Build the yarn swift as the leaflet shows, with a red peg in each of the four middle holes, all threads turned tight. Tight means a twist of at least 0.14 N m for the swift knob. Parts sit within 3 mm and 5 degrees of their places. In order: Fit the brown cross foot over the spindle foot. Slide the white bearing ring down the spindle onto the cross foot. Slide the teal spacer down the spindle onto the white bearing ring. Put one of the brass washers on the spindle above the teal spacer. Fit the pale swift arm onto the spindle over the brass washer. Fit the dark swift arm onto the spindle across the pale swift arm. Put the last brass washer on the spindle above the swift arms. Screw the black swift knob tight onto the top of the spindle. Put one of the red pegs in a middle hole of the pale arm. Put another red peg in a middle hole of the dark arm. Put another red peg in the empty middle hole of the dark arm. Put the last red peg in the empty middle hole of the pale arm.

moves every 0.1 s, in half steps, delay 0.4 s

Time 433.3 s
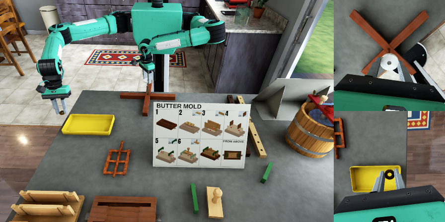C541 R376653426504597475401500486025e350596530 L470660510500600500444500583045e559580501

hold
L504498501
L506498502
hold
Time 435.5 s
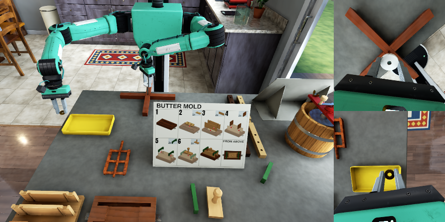C541 R376653426504597475401500486025e350596531 L472665510500600499444500583045e560583500

hold
hold
hold
L503510503
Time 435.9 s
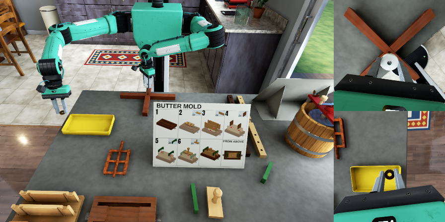C541 R376653426504597475401500486025e350596531 L471667510500600499444501583045e560584500

L503522503
L503534503
L504540501e491524496
L504544501e493522497
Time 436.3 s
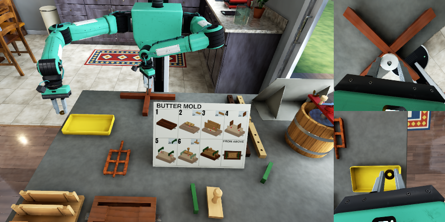C541 R376652426504597475401500486025e350596530 L471668510500600499444500583045e560585500

L501542503
L501534503
L501524503
L501514503
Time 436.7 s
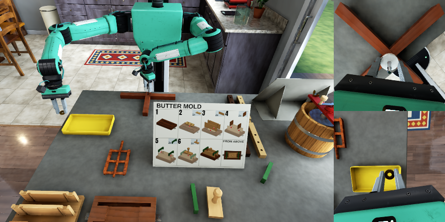C541 R376653426504597475401500486025e350596530 L472677510500600500444500583045e558589499

hold
hold
hold
hold
